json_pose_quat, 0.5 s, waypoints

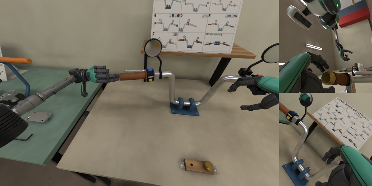R 423 -340 265, 43 17 -89, 83 32 46, 54, tips 15 12 124, 23 81 125, 6 81 125, -10 41 66, -22 40 59. L 553 143 258, 30 -95 -8, 83 30 -47, 45, tips 16 -17 124, 24 -77 125, 6 -77 125, -10 -40 66, -22 -40 59. Base. Head 3 34. Camera 143 4 524, 75 4 -66, 5 -100 -1
{"right": {"position": [0.423, -0.340, 0.265], "rotation": [0.134, 0.550, 0.801, 0.196], "gripper": 0.054, "thumb": [0.015, 0.012, 0.124], "index": [0.023, 0.081, 0.125], "middle": [0.006, 0.081, 0.125], "ring": [-0.010, 0.041, 0.066], "little": [-0.022, 0.040, 0.059]}, "left": {"position": [0.553, 0.143, 0.258], "rotation": [0.434, 0.277, 0.681, -0.521], "gripper": 0.045, "thumb": [0.016, -0.017, 0.124], "index": [0.024, -0.077, 0.125], "middle": [0.006, -0.077, 0.125], "ring": [-0.010, -0.040, 0.066], "little": [-0.022, -0.040, 0.059]}, "base": [0.000, 0.000, 0.000], "head": [0.050, 0.601]}

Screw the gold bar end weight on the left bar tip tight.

{"right": {"gripper": 0.053, "index": [0.024, 0.081, 0.125], "little": [-0.021, 0.040, 0.059]}, "left": {"position": [0.554, 0.144, 0.257], "rotation": [0.041, -0.073, 0.760, -0.644], "gripper": 0.046, "index": [0.023, -0.078, 0.125], "middle": [0.006, -0.077, 0.126], "little": [-0.021, -0.040, 0.059]}}
